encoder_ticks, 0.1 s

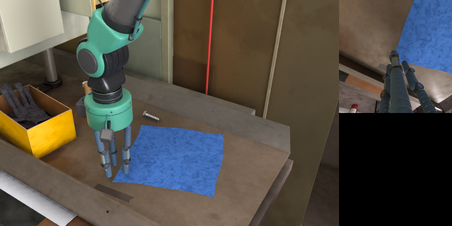R joints 46 29 30 88 -1 34 9, 520 -516 35, -1 0 -100, -82 -58 1, 32. Torso joints 280. Camera 527 153 610, -17 -82 -54, -98 21 0
2575,2376,2387,3046,2039,2432,2151,32,280

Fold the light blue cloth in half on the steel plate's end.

2576,2380,2389,3044,2044,2427,2143,32,280
